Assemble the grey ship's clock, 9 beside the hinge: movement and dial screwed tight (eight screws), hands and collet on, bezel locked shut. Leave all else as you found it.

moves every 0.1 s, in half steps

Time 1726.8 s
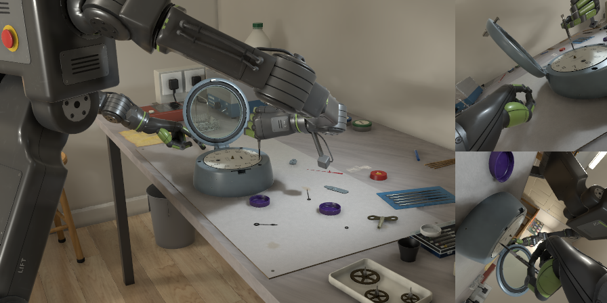C519 R515605586467515593406508466000t516536606i519552608m507545563r490543556l478542551e523559492 L463636621537593491412531463000t533422594i529390622m505460564r490462559l478463554e353574627

R500498500
R500494500
R500492500
hold
R497494501
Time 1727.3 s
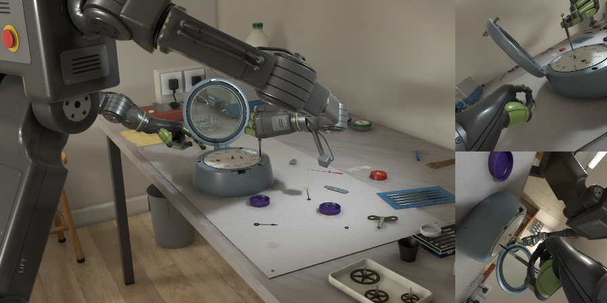C519 R515604586467515593406508466000t517536606i519552608m507545563r490543556l478542551e523558492 L464636621537593491412531463000t533422594i529390622m505460564r490462559l478463554e353574627

hold
hold
R501494491511482502500
R503494485519464503500t503512495
R501498491513458502500
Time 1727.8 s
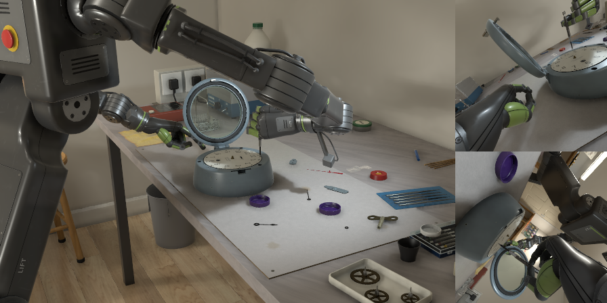C519 R515603584455508589411510455000t517536606i519552608m507545563r490543556l478542551e523560498 L463636621537593491412531463000t533422594i529390622m505460564r490462559l478463554e353574627

R501502498504460501500
R497500501500474500500
R496498499
hold
hold
